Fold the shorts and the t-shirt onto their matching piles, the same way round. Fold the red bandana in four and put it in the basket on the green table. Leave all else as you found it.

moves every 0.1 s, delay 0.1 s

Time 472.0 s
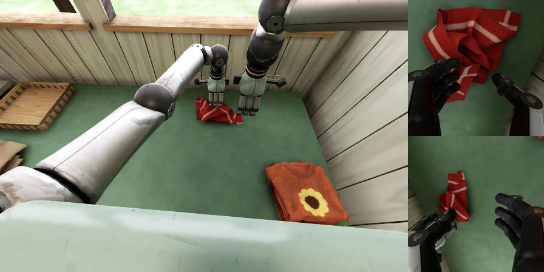C557 R538607352501599514492515401060t500460645i523538646m500538646r477538647e596516301 L515646392501600506504494600050t500535645i523467647m500467647r477467647e470575318 E505557

L502512498497500501500e507500497
L502512497e505509496
L501511497499500500500e504508496
L500509498499500500500
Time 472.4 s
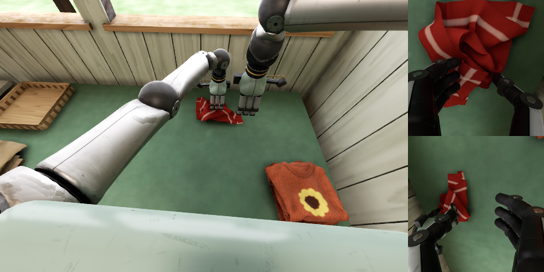C557 R538607352501599515492515401060t500460645i523538646m500538646r477538647e596516301 L517652392500600501505499600050t500535645i523467647m500467647r477467647e474573317 E505557

L499507497
L499504497e502503499
Le501504499
hold
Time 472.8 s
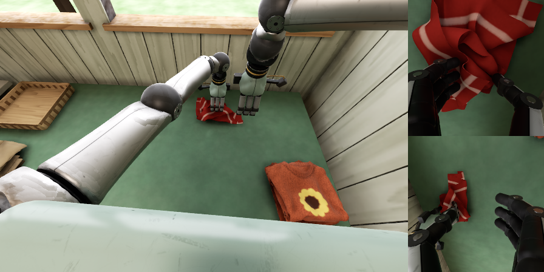C557 R538607352501599514492515401060t500460645i523538646m500538646r477538647e596515301 L517655392500600500505500600050t500535645i523467647m500467647r477467647e475574316 E505557

L498498497
hold
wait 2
L498498496
hold
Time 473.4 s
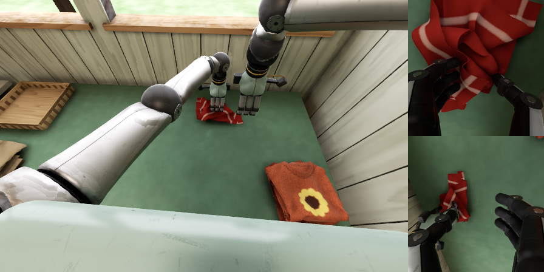C557 R538607352501599515492515401060t500460645i523538646m500538646r477538647e596515301 L517655392500600500505500600050t500535645i523467647m500467647r477467647e475575316 E505557

L498498496
hold
hold
Lt500499500i500501500m500501500r500501500
Lt500495500i500505500m500504500r500505500e501502499
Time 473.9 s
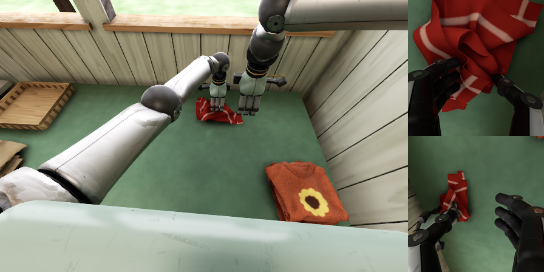C557 R538607352501599514492515401060t500460645i523538646m500538646r477538647e596515301 L517654391500600500505500600050t500535645i523467647m500467647r477467647e475575316 E505557

L499498496m500505500e500506498
Lt500495500i500505500m500505500r500505500e500504499
Lt500494500i500506500m500505500r500505500
Lt500494500i500506500m500505500r500505500
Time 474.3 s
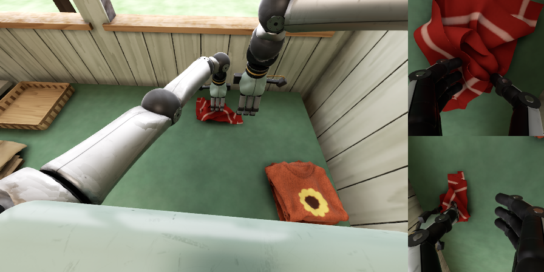C557 R539607352501599514492515401060t500460645i523538646m500538646r477538647e596515301 L517654391500600500505500600043t500531645i523471647m500471647r477471647e474577316 E505557

Lt500494500i500506500m500505500r500505500
Lt500494500i500506500m500505500r500505500
Lt500494500i500506500m500505500r500505500
Lt500494500i500506500m500505500r500505500
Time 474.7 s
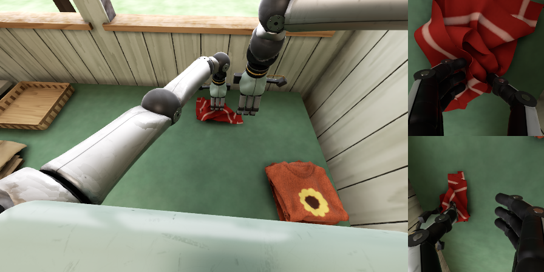C557 R538607352501599515492515401060t500460645i523538646m500538646r477538647e596515301 L517654391500600500505500600031t500525645i523478647m500476647r477477647e474577316 E505557

Lt500494500i500506500m500505500r500505500
Lt500494500i500506500m500505500r500505500
Lt500494500i500506500m500505500r500505500
Lt500494500i500506500m500505500r500505500
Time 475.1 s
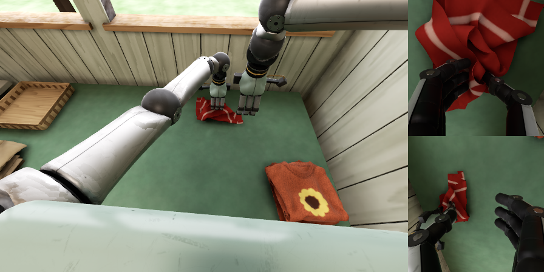C557 R538607352501599515492515401060t500460645i523538646m500538646r477538647e596515301 L517654391500600500505500600021t500519645i523483647m500481647r477482647e474577316 E505557

Lt500494500i500506500m500505500r500505500
Lt500494500i500506500m500505500r500505500
Lt500494500i500506500m500505500r500505500
Lt500494500i500507500m500506500r500506500
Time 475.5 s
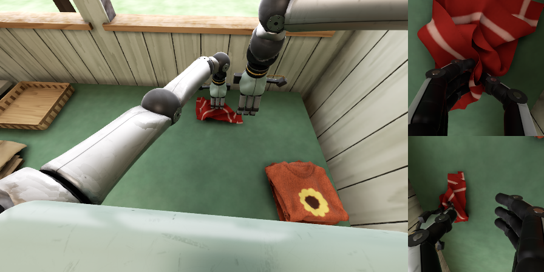C557 R538607352501599515492515401060t500460645i523538646m500538646r477538647e596515301 L517654391500600500505500600008t500513645i523491647m500487647r477488647e474577316 E505557

Lt500494499i500507499m500506499r500506499
Lt500493499i500506499m500507499r500506499
Lt500493499m500507499r500506500
Lt500498499m500507499r500505500
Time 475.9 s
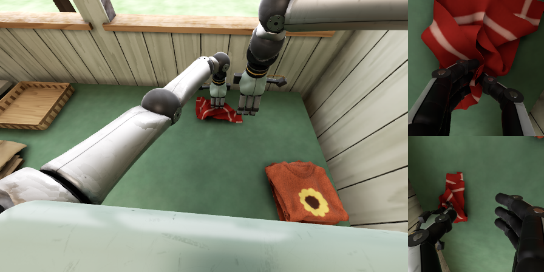C557 R538607352501599514492515401060t500460645i523538646m500538646r477538647e596515301 L517654391500600500505500600002t500509646i523497647m500490648r477493647e474577316 E505557

Lm500503499r500506500
Lt500488494i500506497m500509496r500505497
Lt500477489i500511495m500513494r500509495
Lt500469481i500516492m500518491r500513492
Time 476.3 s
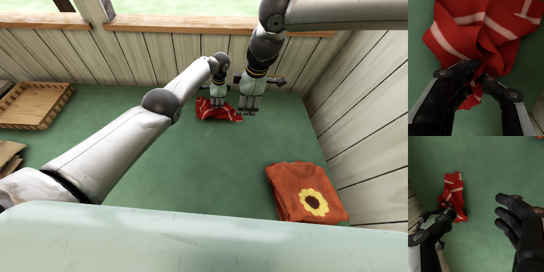C557 R538607352501599514492515401060t500460645i523538646m500538646r477538647e596515301 L517654391500600500505500600002t500510646i523498647m500491648r477497647e474577316 E505557

Lt500470481m500520491
Le501502499
Lt500474483i500504497
L499499496i500501499e501503499
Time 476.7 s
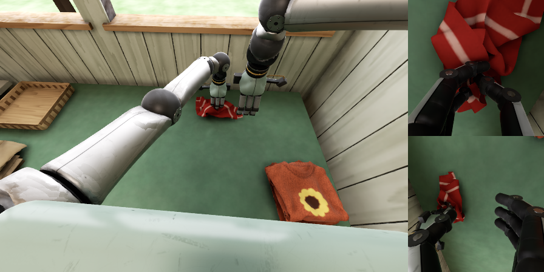C557 R538607352501599515492515401060t500460645i523538646m500538646r477538647e596515301 L517654391500600500505500600000t500504644i523512640m500486649r477501644e474578315 E505557

L499498496e500502499
Le500501500
L498498496
hold
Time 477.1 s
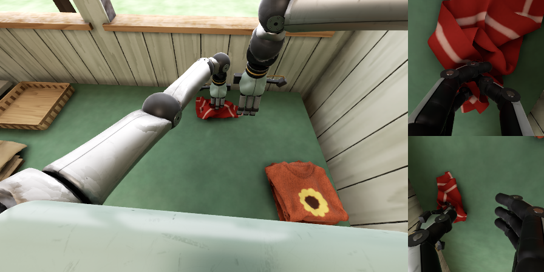C557 R538607352501599514492515401060t500460645i523538646m500538646r477538647e596516301 L517654391500600500505500600000t500502644i523513639m500485650r477501644e474580315 E505557

L499499496
hold
hold
hold
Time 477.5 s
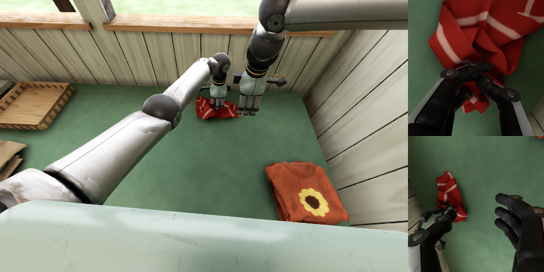C557 R538606352501599515492515401060t500460645i523538646m500538646r477538647e596515301 L517654390500600500505500600000t500502643i523513639m500485650r477501644e474581315 E505557

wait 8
Le502498500
Le502506497
Le503512494
L498499497e503512494
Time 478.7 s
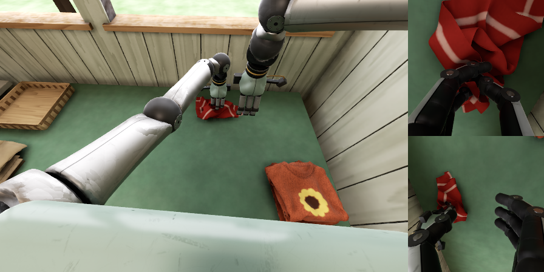C557 R538607352501599515492515401060t500460645i523538646m500538646r477538647e596515301 L517654390500600500505500600000t500502643i523513639m500485650r477501644e474582314 E505557

Le505509495
Le505507495
L498496497501500500500
L498493497503500500500
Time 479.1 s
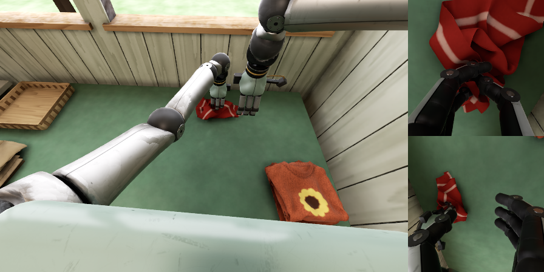C557 R538607352501599514492515401060t500460645i523538646m500538646r477538647e596516301 L517654390500600500505500600000t500502643i523513639m500485650r477501644e476589310 E505557

L497489495505499500500
L496485493506499500500m500525489
L496482492508500499500
L495481492508500499500t500479486
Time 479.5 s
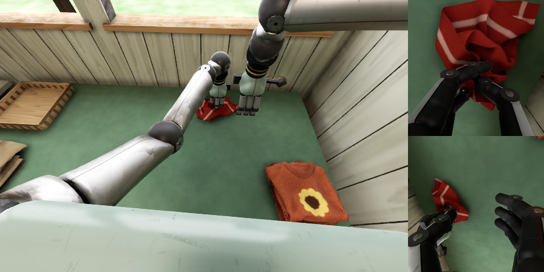C557 R538607352501599514492515401060t500460645i523538646m500538646r477538647e596516301 L517649388500600508504492600000t500499642i523513639m500484650r477503643e474597306 E505557

L493481490507500500500t500480487
L492481490506500500500r500506497
L491482490506500500500
L490483490505500500500
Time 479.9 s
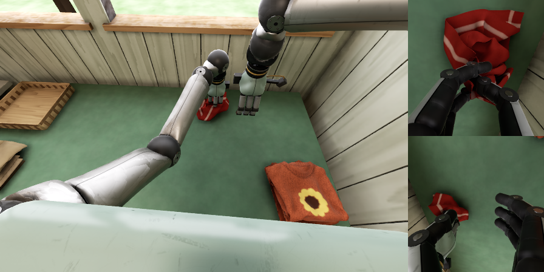C557 R538607352501599514492515401060t500460645i523538646m500538646r477538647e596516301 L514642386501598518504482598000t500498642i523513639m500483650r477505642e471607300 E505557

L489485491505500500500
L489487492504500500500
L491491493503500500500
L494493495
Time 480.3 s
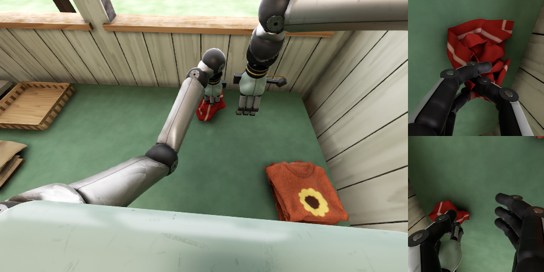C557 R539607352501599514492515401060t500460645i523538646m500538646r477538647e596516301 L510635382501597526504474597000t500498641i523513639m500483650r477505642e469612296 E505557

L496496496501500500500
hold
hold
hold
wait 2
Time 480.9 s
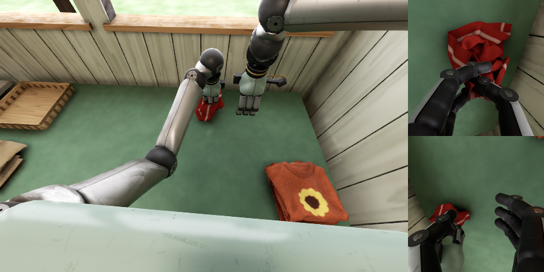C557 R539607352501599514492515401060t500460645i523538646m500538646r477538647e596516301 L509634381501596527504473596000t500498641i523513639m500483650r477505642e468614294 E505557

L500499500
L501500501
L500500501
hold
L499499499
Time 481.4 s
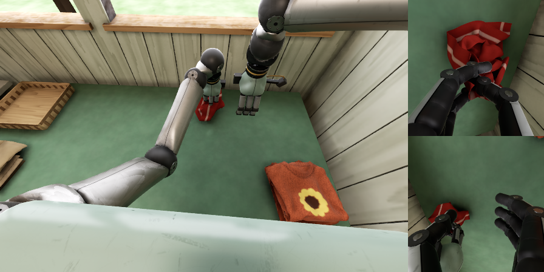C557 R538607352501599514492515401060t500460645i523538646m500538646r477538647e596516301 L509634382501596527504473596000t500498641i523513639m500483650r477505642e469613295 E505557

hold
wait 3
Le504497502
hold
hold
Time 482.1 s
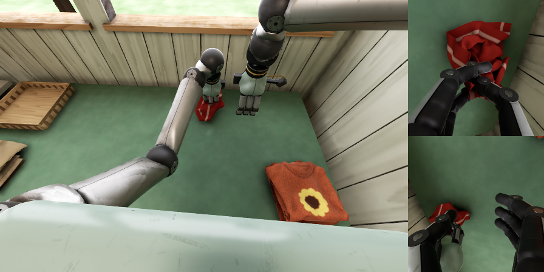C557 R539607352501599514492515401060t500460645i523538646m500538646r477538647e596515301 L509634382501596527504473596000t500498641i523513639m500483650r477505642e469613295 E505557

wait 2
L499498499
L497494503501499500500
L494486509503497500500e500491509
L490476516506495500500e497487514
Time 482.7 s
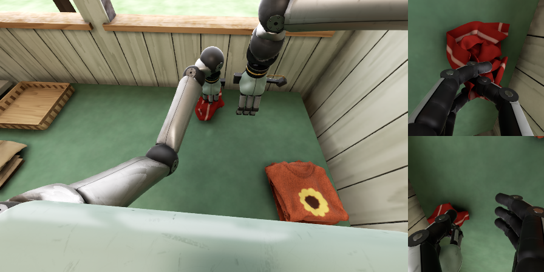C557 R539607352501599515492515401060t500460645i523538646m500538646r477538647e596515301 L508633383501596528503472596000t500498641i523513639m500483650r477505642e470612295 E505557

L488464522510494500500e493484518
L486455523514494500500e490483519
L489453518516496500500e490485517
L493461510516499500500e489491511
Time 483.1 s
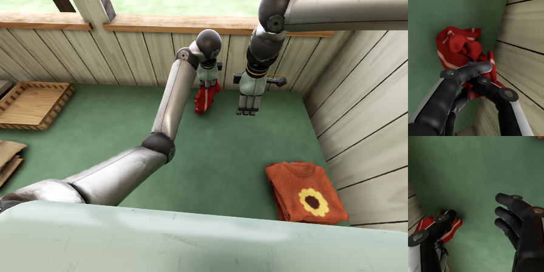C557 R539607352501599514492515401060t500460645i523538646m500538646r477538647e596515301 L504619392498591541496459591000t500497641i523513639m500483650r477506642e467606302 E505557

L495471502516501501500e487498506
L495481496516502501500e485503503
L494491492515503500500e481507500
L492499489514504500500e472507500
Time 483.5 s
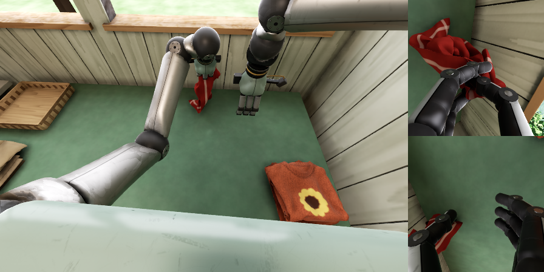C557 R539607352501599514492515401060t500460645i523538646m500538646r477538647e596515301 L501605395497576565497435576000t500497641i523513639m500483650r477506642e463605304 E505557

L490506487512504500500e462505502
L489509487509504500500e455500506
L489509488507503500500e451492509
L490508490505502500500e451485511
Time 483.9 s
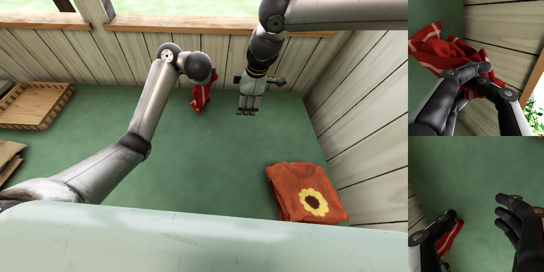C557 R539607352501599514492515401060t500460645i523538646m500538646r477538647e596516301 L498608390501563577502423563000t500497641i523513639m500483650r477506642e448608304 E505557

L492507492504501500500e454481511
L493507492503501500500e457479511
L493506492503501499500e462477509
L492506493503501499500e466477506
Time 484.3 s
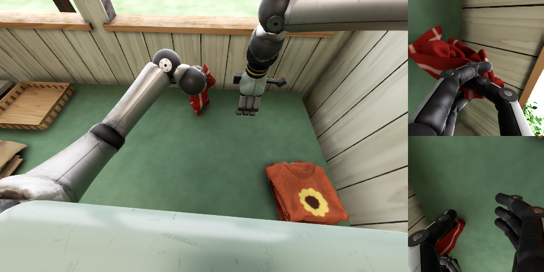C557 R539607352501599514492515401060t500460645i523538646m500538646r477538647e596516301 L494611387503558581503418558000t500497641i523513639m500483650r477506642e429602308 E505557

L493505494502501500500e472480504
L494504494502501500500e478481502
L496503494e483484503
L496502495501500500500
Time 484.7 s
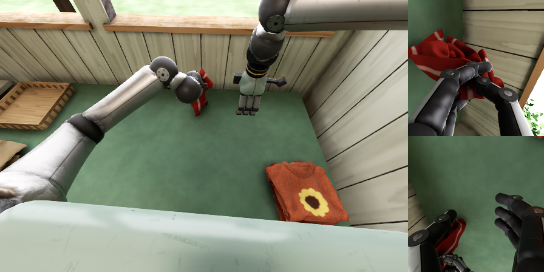C557 R539607352501599515492515401060t500460645i523538646m500538646r477538647e596515301 L492613385503555583503417555000t500497641i523513639m500483650r477507642e417594310 E505557

L497501497
hold
hold
hold
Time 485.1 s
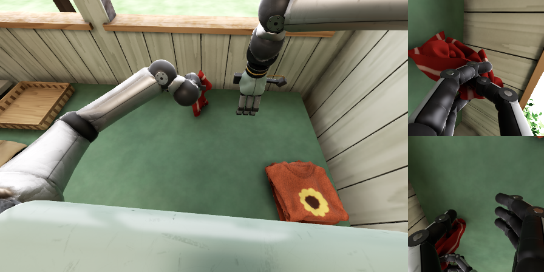C557 R539607352502599514492515401060t500460645i523538646m500538646r477538647e596516301 L490615385503554584503416554000t500497641i523513639m500483650r477507642e414592310 E505557

hold
hold
L501498498
hold
hold
L500498498
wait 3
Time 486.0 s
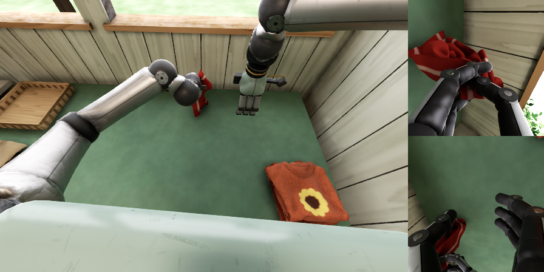C557 R539607352502599514492515401060t500460645i523538646m500538646r477538647e596516301 L491615384503554584503416554000t500497641i523513639m500483650r477507642e414592310 E505557

hold
L501497498500501500500
L502494499500502499500e498490503
L503491499499502499500e500489506
L505487499498503499500e504486509
L507485499497505499500e502480511
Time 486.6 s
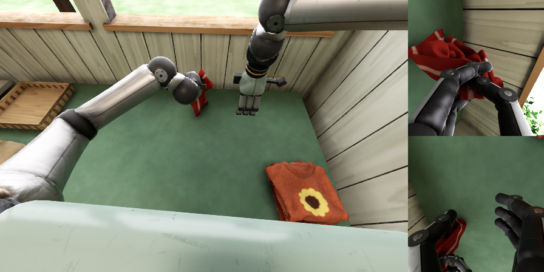C557 R539607352502599515492515401060t500460645i523538646m500538646r477538647e596516301 L491613385506555583503416555000t500497641i523513639m500483650r477507642e414590311 E505557

L506483499496505499500e499476512
L505483498496505499500e497471511
L504482498495505499500e495467510
L503480496494506498500e493463507
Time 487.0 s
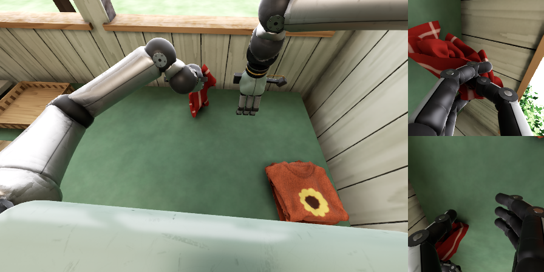C557 R539607352502599514492515401060t500460645i523538646m500538646r477538647e596515301 L494606385513559580506419559000t500497641i523513639m500483650r477507642e414580316 E505557

L502478494494506498500e489459506
L500478493493506499500e489457504
L497477491492506499500e488456500
L493477489491505498500e484456496
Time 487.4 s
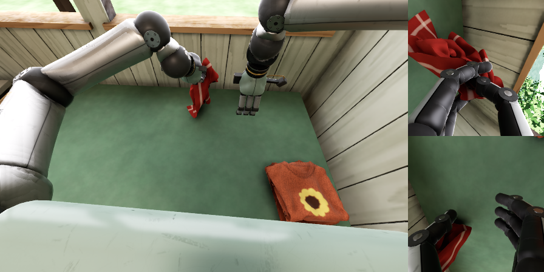C557 R539607352502599514492515401060t500460645i523538646m500538646r477538647e596515301 L495598383521565573509425565000t500497641i523513639m500482650r477507642e410562318 E505557

L488478486490503498500e484457493
L484477484490502498500e483457489
L481478481490501498500e481460485
L477479479490499499500e481461482
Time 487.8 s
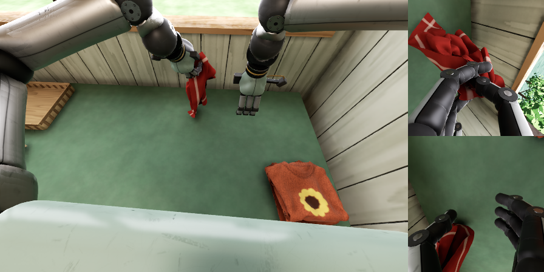C557 R539607352501599514492515401060t500460645i523538646m500538646r477538647e596516301 L491589378526574562510434574000t500496641i523513639m500482650r477507641e402543315 E505557

L476480478491497499500e482466481
L476481477491496498500e483469479
L476483477491496498500e484473478
L477485477492496499500e485478479
